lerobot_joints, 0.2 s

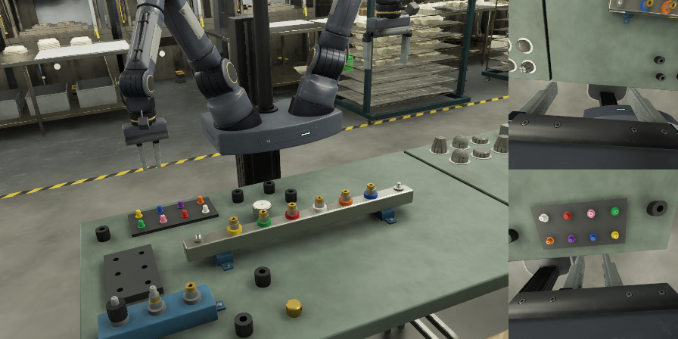R joints 36 13 -9 111 -18 44 -32, 306 -471 980, 0 0 -100, 0 -100 0, 27. L joints -12 7 4 97 -20 82 19, 395 207 1185, 0 0 -100, 0 -100 0, 110. Torso joints 585. Base. Camera 1429 -552 1437, -86 29 -41, 34 94 -7
{"right_j1.pos": 35.7, "right_j2.pos": 13.2, "right_j3.pos": -8.5, "right_j4.pos": 110.7, "right_j5.pos": -18.1, "right_j6.pos": 43.7, "right_j7.pos": -32.2, "right_grip.pos": 24, "left_j1.pos": -11.5, "left_j2.pos": 7.3, "left_j3.pos": 3.6, "left_j4.pos": 97.0, "left_j5.pos": -20.0, "left_j6.pos": 81.8, "left_j7.pos": 19.1, "left_grip.pos": 100, "t1.pos": 585.1, "forward.pos": 0.0, "left.pos": 0.0, "turn_left.pos": 0.0}

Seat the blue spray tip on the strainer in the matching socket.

{"right_j1.pos": 37.0, "right_j2.pos": 19.2, "right_j3.pos": -9.4, "right_j4.pos": 111.9, "right_j5.pos": -18.6, "right_j6.pos": 36.0, "right_j7.pos": -31.9, "right_grip.pos": 24, "left_j1.pos": -11.5, "left_j2.pos": 7.3, "left_j3.pos": 3.6, "left_j4.pos": 97.0, "left_j5.pos": -20.0, "left_j6.pos": 81.8, "left_j7.pos": 19.1, "left_grip.pos": 100, "t1.pos": 585.1, "forward.pos": 0.1, "left.pos": 0.0, "turn_left.pos": 0.0}
